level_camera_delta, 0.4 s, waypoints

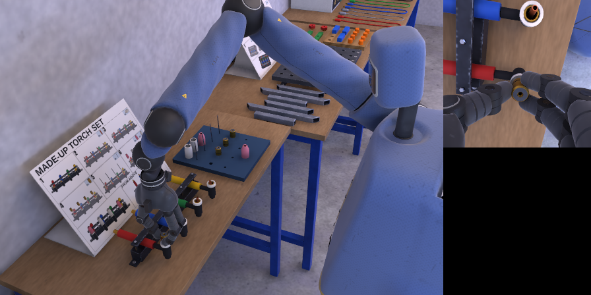R -203 910 892, 0 100 0, 93 0 -36, 7, tips 0 -16 176, 15 14 178, -15 13 178. Base. Camera 998, -3 58 81, 100 5 0

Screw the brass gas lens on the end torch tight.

R502501503500593500493t500512494i500490496m500491497 B500500500
